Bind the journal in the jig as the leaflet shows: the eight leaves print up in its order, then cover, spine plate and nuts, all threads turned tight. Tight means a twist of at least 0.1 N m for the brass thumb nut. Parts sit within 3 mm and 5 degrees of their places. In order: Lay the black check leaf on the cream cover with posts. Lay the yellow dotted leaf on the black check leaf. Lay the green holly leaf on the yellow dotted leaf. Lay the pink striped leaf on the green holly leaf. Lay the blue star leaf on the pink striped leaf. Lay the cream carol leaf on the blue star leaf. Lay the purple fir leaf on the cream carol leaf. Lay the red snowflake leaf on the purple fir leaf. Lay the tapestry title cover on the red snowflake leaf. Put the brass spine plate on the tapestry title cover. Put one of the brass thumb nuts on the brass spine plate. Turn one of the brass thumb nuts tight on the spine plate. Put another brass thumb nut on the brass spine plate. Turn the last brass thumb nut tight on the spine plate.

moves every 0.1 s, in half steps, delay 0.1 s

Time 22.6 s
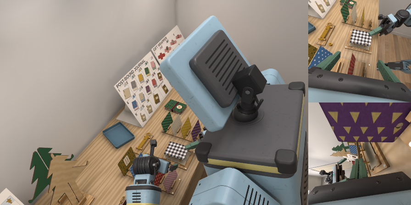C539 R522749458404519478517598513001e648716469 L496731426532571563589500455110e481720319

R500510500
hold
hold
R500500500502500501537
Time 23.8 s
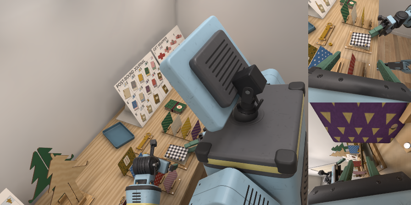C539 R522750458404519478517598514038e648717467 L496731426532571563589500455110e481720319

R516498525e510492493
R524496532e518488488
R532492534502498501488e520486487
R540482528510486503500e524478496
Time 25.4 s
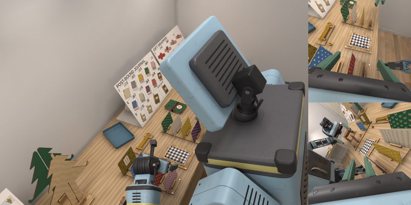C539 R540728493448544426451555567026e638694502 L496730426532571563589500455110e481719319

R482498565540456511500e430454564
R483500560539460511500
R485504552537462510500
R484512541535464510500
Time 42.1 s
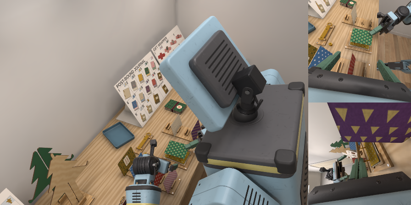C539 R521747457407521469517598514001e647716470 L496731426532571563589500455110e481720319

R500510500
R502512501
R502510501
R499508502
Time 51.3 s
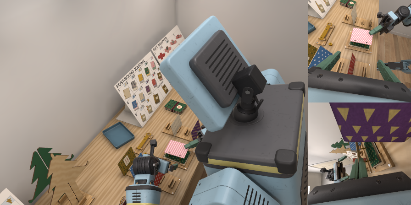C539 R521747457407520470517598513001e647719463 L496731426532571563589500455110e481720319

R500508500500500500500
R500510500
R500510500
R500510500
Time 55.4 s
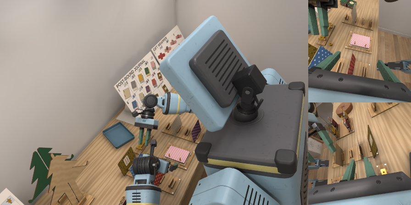C539 R468736453480570431413521545026e555712490 L496731426532571563589500455110e481719319

hold
hold
hold
R496514486
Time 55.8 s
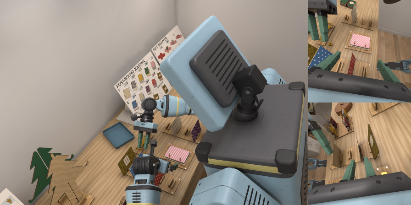C539 R468738452480570431413520546026e555713490 L496731426532571563589500455110e481719319

R494528471
R493532465
R491528473
R495520482
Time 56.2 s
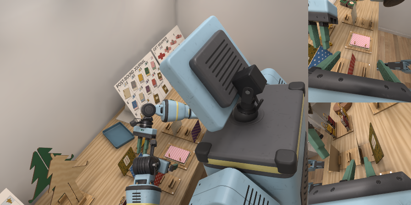C539 R466744446480570431414521546026e554715486 L496731426532571563589500455110e481720319

R497510489
hold
hold
R500500500500500500474
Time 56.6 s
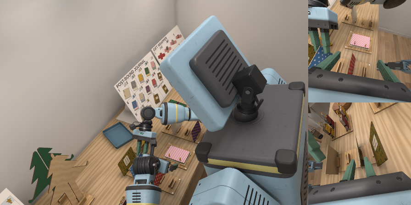C539 R466745444480570431414521546026e554716485 L496731426532571563589500455110e481719319

hold
hold
hold
hold
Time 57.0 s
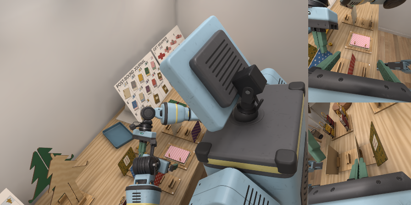C539 R466745444480570431414521546001e554716485 L496731426532571563589500455110e481719319

hold
R498492501
R497480503
R493466504
R495460505500504500500
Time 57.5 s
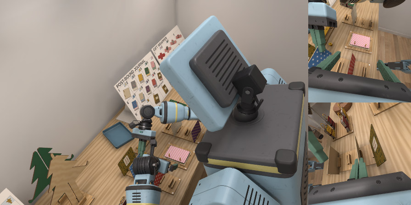C539 R465741445480570431414521546001e552714486 L496731426532571563589500455110e481720319

R507460506494512498500
R522466510487522494500
R536470514479530492500
R546472515475536491500
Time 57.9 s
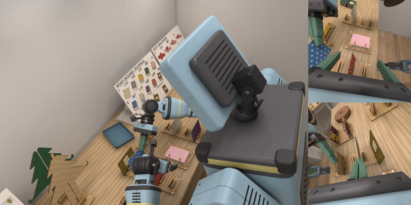C539 R469733447472565429422528556001e560717489 L496731426532571563589500455110e481719319

R554476515472542490500
R560478515468546489500
R564482516468546489500
R568484517466546488500
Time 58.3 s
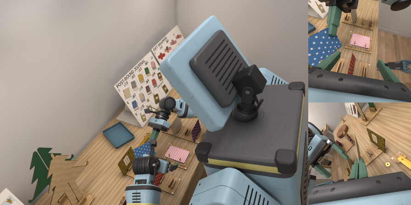C539 R482728450452552429447548570001e582724491 L496731426532571563589500455110e481720319

R571488514466548486500
R573492512466546486500
R575496508464546488500
R573500506463546490500
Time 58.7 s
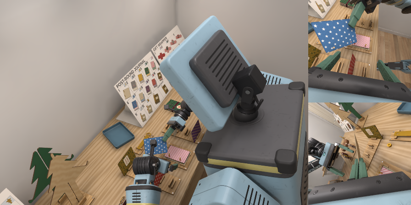C539 R498726453432540438479570568001e610726487 L496731426532571563589500455110e481719319

R569504505461544489500
R565510504461542489500e609498422
R561518505461540491500e598496409
R554526509460538493500
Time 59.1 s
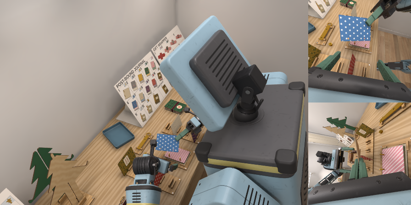C539 R513729455417530453504588548001e635725471 L496731426532571563589500455110e481720319

R542538512462536494500
R534546514464532494500
R523550515469526498500
R515548513475518499500
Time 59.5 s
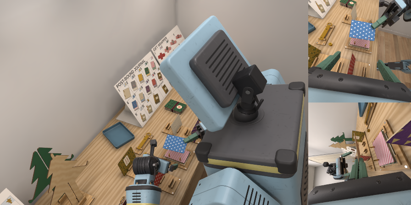C539 R521738458408522467516597520001e646723454 L496731426532571563589500455110e481720319

R509538507485510500500
R503528503
R500516500
hold
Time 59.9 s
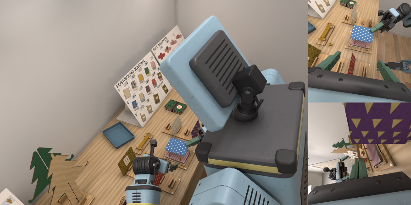C539 R522744459407520470517598513001e646724449 L496731426532571563589500455110e481720319

hold
hold
R499502498
R497506495501500498500
R498508493
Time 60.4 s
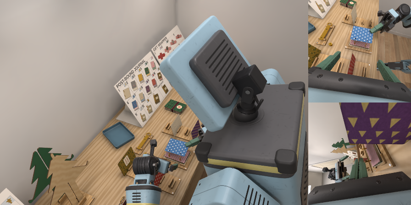C539 R522745458407520470517598513001e646724449 L496731426532571563589500455110e481720319

R498506493
R498508491
R500508494
R501506498
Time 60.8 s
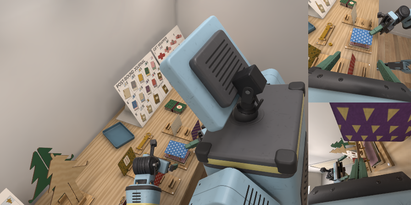C539 R522747456407521470517598513001e646725448 L496731426532571563589500455110e481720319

R500506500
R500510500
R500510500
R500510500
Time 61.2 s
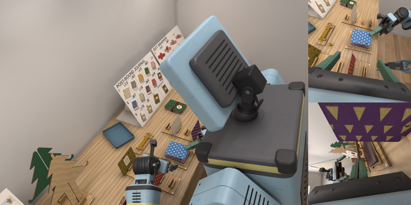C539 R522749456407521470517598513001e645725448 L496731426532571563589500455110e481720319

R500510500
R500508500
R502506501
hold
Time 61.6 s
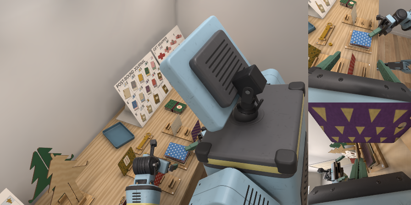C539 R522750456407520470517598513001e645725447 L496731426532571563589500455110e481720319

hold
R500502500502500499525
hold
hold
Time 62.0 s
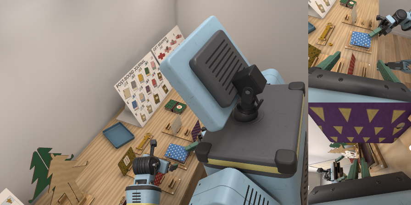C539 R522751456407521470517597514024e645725447 L496731426532571563589500455110e481720319

hold
hold
hold
hold
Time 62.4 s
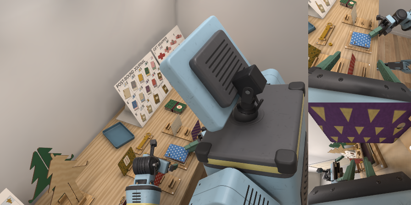C539 R522750456407521470518597514026e645725447 L496731426532571563589500455110e481720319

R501498502
R507498512
R514500525
R522498533
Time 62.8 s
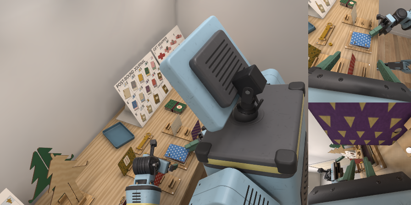C539 R523750459407521470518597514026e646725448 L496731426532571563589500455110e481720319

R527490537502498501500
R531472529509486505500
R532454519520474510500
R529442514528464512500
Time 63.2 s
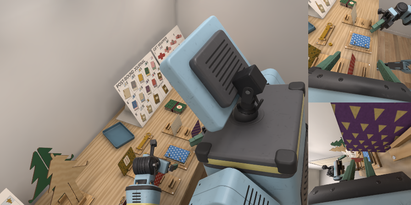C539 R530744466410521463513596523026e649721454 L496731426532571563589500455110e481720319

R523440515533456515500
R514442525535454516500
R504450537535454516500
R495458548537454517500
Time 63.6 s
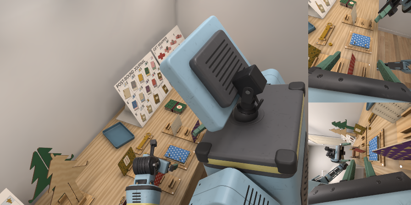C539 R533732471424524440490587548026e646717472 L496731426532571563589500455110e481720319

R485470560537456515500
R477480568537456515500
R473486575537456515500
R471492581537456515500
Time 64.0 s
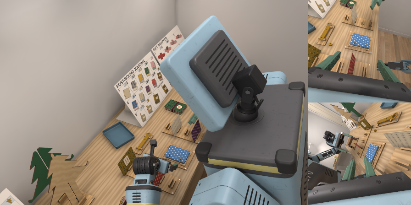C539 R529726486444536426461568562026e629713493 L496731426532571563589500455110e481720319

R469496583537458515500
R467500582539458515500
R467504582539456515500
R469510574539458515500
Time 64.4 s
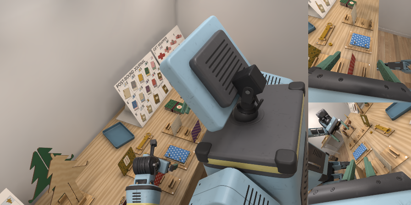C539 R522726504464552423433544560026e608706507 L496731426532571563589500455110e481719319

R469516566537458515500e417468531
R475520551534462514500e435466525
R482524536528470512500e458470517
R490532514517484507500e485482510
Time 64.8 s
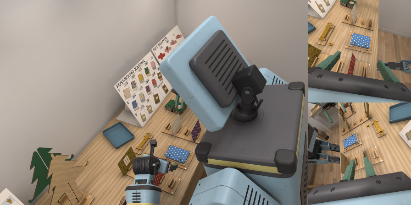C539 R517730515479568430415523547026e593700513 L496730426532571563589500455110e481719319

R497534495e504498501
R500522492502500501500
hold
hold
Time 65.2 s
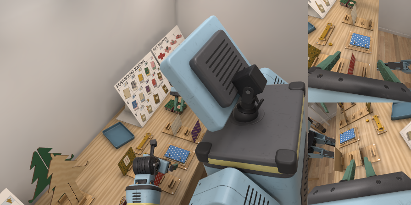C539 R516735515480570431413520545026e593700513 L496731426532571563589500455110e481719319

hold
R500518492
R502536486
R502542484
R500536485
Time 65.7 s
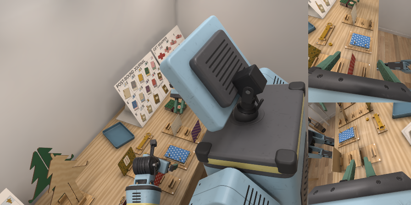C539 R517740513480570431413520546026e594702511 L496731426532571563589500455110e481719319

R499524489
R502514494
R501506498
hold
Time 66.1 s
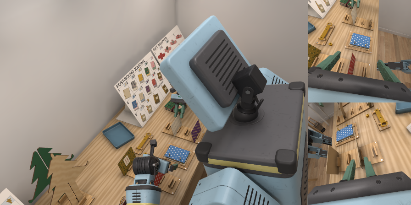C539 R517745511480570431413520546026e595704510 L496731426532571563589500455110e481719319

hold
R500500500501500498474
hold
hold
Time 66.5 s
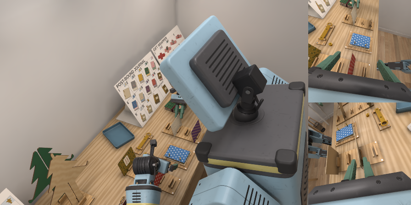C539 R517745511481570431414521546007e594704510 L496731426532571563589500455110e481719319

hold
hold
hold
R498490501
R495480503
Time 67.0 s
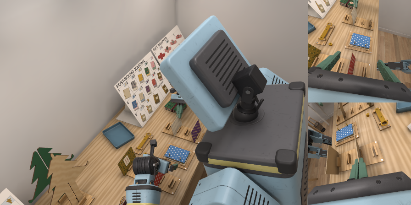C539 R517745511481570431414521546001e594703511 L496731426532571563589500455110e481719319

R493468504
R494460500500502500500
R494456486490514497500
R497460468479528494500
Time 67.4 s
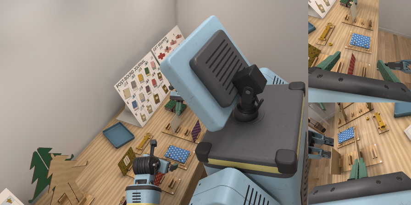C539 R515737511480570431414522547001e595701512 L496731426532571563589500455110e481719319

R501464451470538489500
R505466439464542488500
R507470431462546487500e578502487
R510474428463546485500
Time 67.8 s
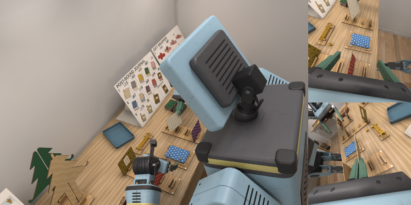C539 R515730499464555425433541562001e609703509 L496731426532571563589500455110e481719319

R513478423463546485500
R514484421462546487500
R517490424464546488500
R520498427463546485500
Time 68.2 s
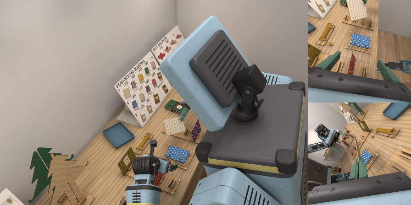C539 R518725483442540429462565566001e628702503 L496731426532571563589500455110e481719319

R521506431463546485500
R520514437462546487500
R516522444462544487500
R510530449460544487500
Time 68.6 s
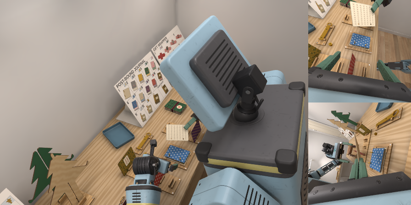C539 R523728468423528443492585553001e643702492 L496731426532571563589500455110e481719319

R503540459460544489500
R496546470461542489500
R494548478465536490500
R492546485473528492500
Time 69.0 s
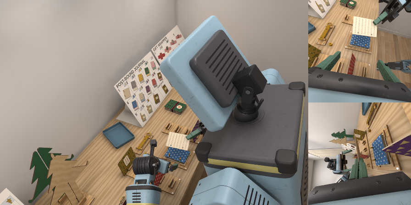C539 R523737460410521463513596524001e648708481 L496731426532571563589500455110e481719319

R496540493485516496500
R499530498494506498500
R500518500
hold
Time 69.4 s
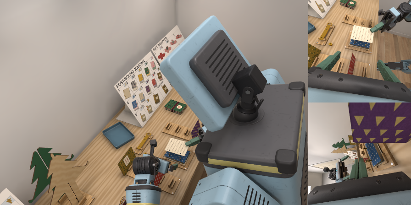C539 R522744458407520471517598512001e648713474 L496731426532571563589500455110e481719319

hold
hold
R501502498
R499506496500498500500
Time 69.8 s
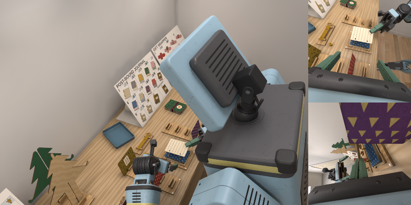C539 R522745458407520470517598513001e648713474 L496731426532571563589500455110e481719319

R497508495
R497510495
R497508495
R499506498
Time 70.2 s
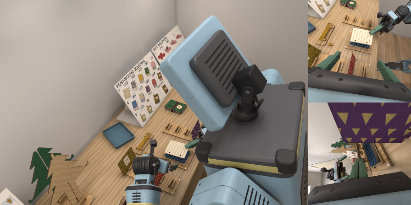C539 R522747457407520469517598513001e647715473 L496731426532571563589500455110e481719319

R500506500
R499508502499500502500
R499510502
R500512500
